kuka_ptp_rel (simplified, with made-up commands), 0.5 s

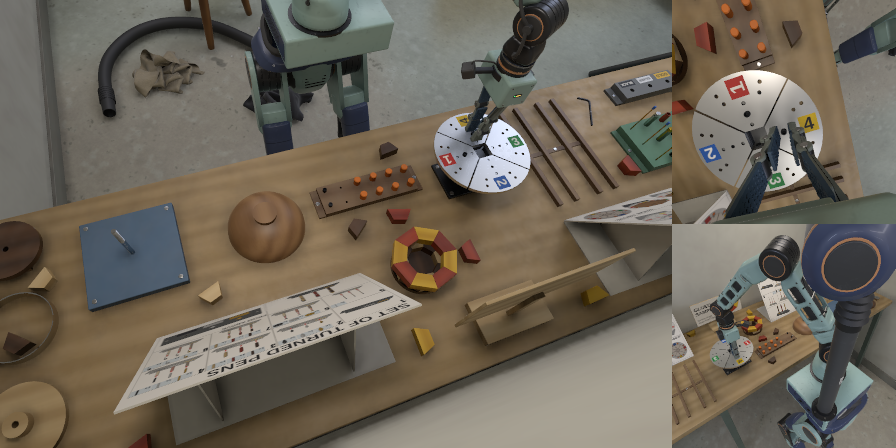R joints -45 27 -14 112 9 43 119, 403 246 943, 0 0 -100, -100 6 0, 17. Torso joints 376. Base. Camera 855 -318 1662, -40 22 -89, 34 94 8

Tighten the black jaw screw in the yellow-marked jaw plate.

PTP_REL {A1 11.86, A2 -0.44, A3 14.24, A4 -0.10, A5 -9.17, A6 -0.15, A7 -54.52}
